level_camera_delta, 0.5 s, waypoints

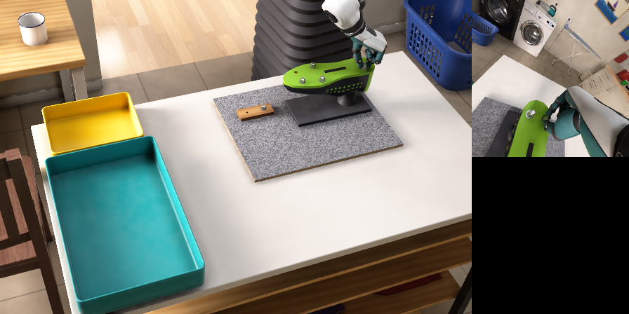R 396 1082 1446, 0 100 1, 99 0 12, 0, tips 14 35 124, 16 57 125, 7 43 71, -9 40 63, -21 39 57. Base. Camera 2097, 3 71 70, 100 -4 0

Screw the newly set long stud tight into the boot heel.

R500500500500621501500t502511497i502490497m500500494r499500495l500501496
